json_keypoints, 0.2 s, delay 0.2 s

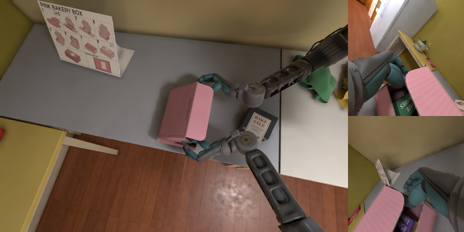R 550 -72 909, 90 34 -27, 32 -94 -12, 30, tips 15 25 124, 21 69 125, 4 70 125, -12 70 122. L 567 175 902, 89 -37 -29, -36 -93 9, 0, tips 15 -38 124, 22 -52 125, 5 -54 124, -12 -60 121. Base. Camera 541 273 1545, 14 -29 -95, -98 -18 -9
{"right": {"points": [441.9, -112.4, 941.3, 542.1, -48.3, 911.8, 558.0, -95.3, 906.0], "thumb": [14.8, 24.5, 123.9], "index": [20.5, 69.3, 125.3], "middle": [4.4, 69.7, 125.0], "ring": [-12.4, 69.6, 121.7]}, "left": {"points": [461.0, 218.8, 936.7, 563.7, 165.5, 903.2, 570.8, 184.1, 901.4], "thumb": [15.0, -38.3, 123.6], "index": [21.8, -52.1, 125.4], "middle": [4.5, -53.6, 124.0], "ring": [-12.0, -60.1, 120.8]}, "base": [0.0, 0.0, 0.000]}

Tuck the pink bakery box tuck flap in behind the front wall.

{"right": {"points": [410.2, -132.9, 980.8, 507.2, -63.6, 952.5, 525.4, -109.5, 946.0], "thumb": [14.8, 23.9, 123.8], "index": [20.6, 69.3, 125.3], "middle": [4.4, 69.6, 125.0], "ring": [-12.4, 69.8, 121.7]}, "left": {"points": [461.3, 218.0, 936.2, 563.8, 164.4, 902.5, 570.9, 183.0, 900.7], "thumb": [15.9, -51.5, 118.7], "index": [20.4, -42.6, 121.6], "middle": [4.6, -51.4, 122.9], "ring": [-11.9, -60.0, 120.8]}, "base": [0.2, 0.1, 0.000]}
